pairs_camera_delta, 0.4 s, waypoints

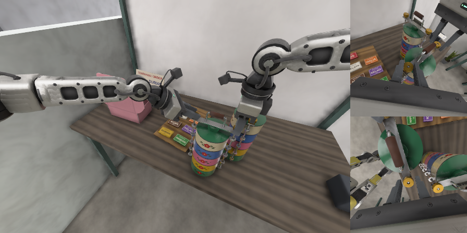R 198 33 413, 0 74 67, 51 -58 64, 34. L 68 -12 460, 80 31 52, 22 65 -73, 24. Base. Head 0 42. Camera 603, 0 -74 -67

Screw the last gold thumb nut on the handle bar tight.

R: position x=+0 y=+1 z=+0 rotation rx=+0.0 ry=-36.6 rz=-32.9 | L: position x=+0 y=+0 z=-1 rotation rx=+0.0 ry=+0.1 rz=+0.0 grip=-3 | base forward=+0 left=+0 turn_left=+0.0 | head pan=-0.2 tilt=+0.0
